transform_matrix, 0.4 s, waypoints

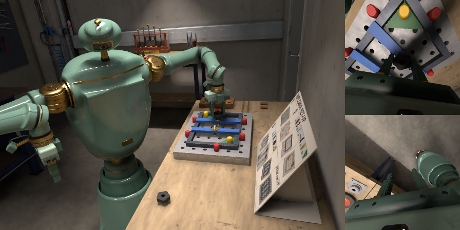R 365 -359 172, 1 0 -100, -100 1 -1, 50. L 346 413 106, -1 0 -100, 35 94 0, 46. Base. Camera 1194 -438 674, -75 51 -42, 60 79 -10
right matrix: -0.011 -1.000 0.010 0.365 -1.000 0.011 0.001 -0.359 -0.001 -0.010 -1.000 0.172; gripper: 0.050
left matrix: -0.937 0.348 -0.007 0.346 0.348 0.937 0.001 0.413 0.007 -0.002 -1.000 0.106; gripper: 0.046
base: 0.000 0.000 0.000

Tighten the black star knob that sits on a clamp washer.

right matrix: -0.011 -1.000 0.009 0.365 -1.000 0.011 0.001 -0.359 -0.001 -0.009 -1.000 0.172
left matrix: -0.938 0.347 -0.007 0.346 0.347 0.938 0.001 0.413 0.007 -0.002 -1.000 0.105; gripper: 0.061
